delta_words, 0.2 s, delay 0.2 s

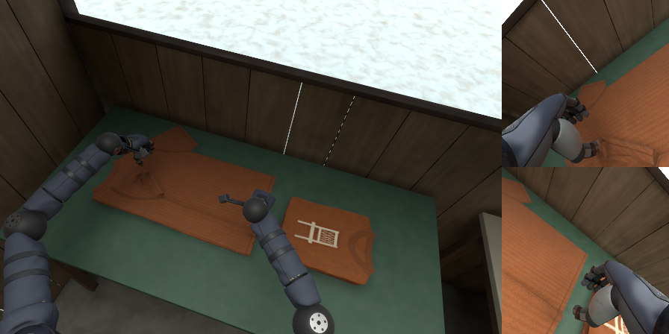R 84 926 503, 0 100 0, 31 0 95, 38, tips 16 21 125, 21 73 125, 4 73 125, -13 74 122, -28 76 109. L -337 915 714, 2 100 5, -30 5 -95, 47, tips 15 -16 124, 21 -78 125, 4 -78 125, -13 -78 121, -28 -80 109. Base. Camera 1078, 6 80 60, 100 -7 0

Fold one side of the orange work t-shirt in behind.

R right 0 open 1t500500500i500500500m500500500r500499500l500500500 L left 5 near 12 open 1t500501500r500500500l500500500 B512500500
